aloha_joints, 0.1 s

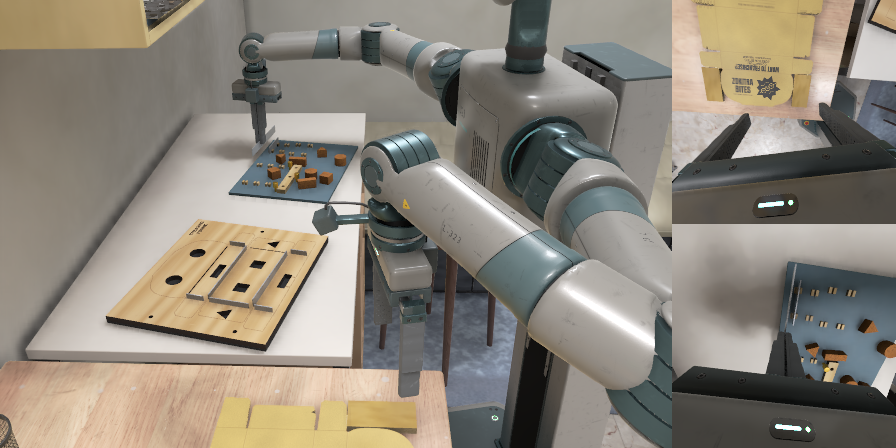R joints 65 84 -66 76 88 -88 -74, 478 -742 65, 1 0 -100, -91 41 0, 1. L joints 108 78 -86 141 109 -100 65, 355 363 207, 0 0 -100, 0 -100 0, 128. Torso joints 700. Base. Camera 516 980 761, -12 -86 -50, -99 16 -3
[1.882, 1.357, -1.496, 2.462, 1.911, -1.750, 1.141, 1.00, 1.135, 1.461, -1.148, 1.331, 1.530, -1.541, -1.293, 0.01, 0.700, 0.000, 0.000, 0.000]

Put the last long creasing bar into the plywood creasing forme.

[1.882, 1.357, -1.497, 2.461, 1.910, -1.749, 1.140, 1.00, 1.168, 1.454, -1.116, 1.436, 1.518, -1.612, -1.184, 0.00, 0.700, 0.000, 0.000, 0.000]
